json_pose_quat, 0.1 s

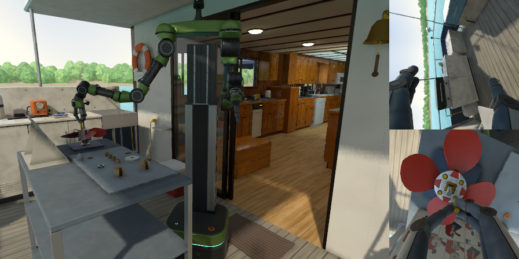R 307 -772 194, -1 3 -100, 20 98 2, 1, tips 0 -9 146, 12 9 147, -12 10 147. L 495 312 332, 91 20 -37, -36 -8 -93, 126, tips 0 75 145, 12 -74 147, -12 -74 147. Base. Camera 1697 360 456, -96 -22 -20, -23 97 0
{"right": {"position": [0.307, -0.772, 0.194], "rotation": [0.008, -0.101, -0.995, -0.012], "gripper": 0.001, "thumb": [0.000, -0.009, 0.146], "index": [0.012, 0.009, 0.147], "middle": [-0.012, 0.010, 0.147]}, "left": {"position": [0.495, 0.312, 0.332], "rotation": [0.439, -0.644, 0.518, -0.351], "gripper": 0.126, "thumb": [0.000, 0.075, 0.145], "index": [0.012, -0.074, 0.147], "middle": [-0.012, -0.074, 0.147]}, "base": [0.000, 0.000, 0.000]}

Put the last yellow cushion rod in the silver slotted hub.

{"right": {"position": [0.307, -0.771, 0.186], "gripper": 0.000, "thumb": [0.000, -0.005, 0.145], "index": [0.012, 0.008, 0.146], "middle": [-0.012, 0.007, 0.146]}, "left": {"rotation": [0.439, -0.645, 0.518, -0.351]}}
